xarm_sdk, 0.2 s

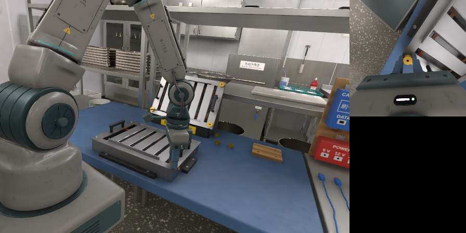R 376 -110 886, 0 -1 -100, 68 73 -1, 23. Base. Camera -78 -400 1221, 79 53 -32, 58 -81 11
arm.set_servo_cartesian([376.0, -109.9, 886.4, -179.6, 0.4, 136.9])
arm.set_gripper_position(180)
base.move(0.0, 0.0, 0.0)

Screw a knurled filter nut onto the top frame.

arm.set_servo_cartesian([375.9, -110.1, 886.4, -179.6, 0.4, 137.0])
arm.set_gripper_position(281)
